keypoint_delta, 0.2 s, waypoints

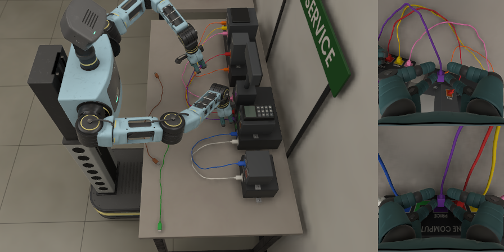R 191 1232 809, 27 96 2, -5 -1 100, 17, tips 19 -17 109, 19 17 109, -19 13 129, -19 -14 130. L 50 1098 1018, 23 97 11, -45 0 90, 17, tips 19 17 109, 19 -16 109, -19 -14 129, -19 13 130. Base. Camera 1270, 0 85 53, 100 -1 0

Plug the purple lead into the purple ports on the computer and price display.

R500501500501500496500500505t500500500i500500500m500487495r500514494 L502501500497499504501499496t500500500i500500500m500514494r500486494 B500500500
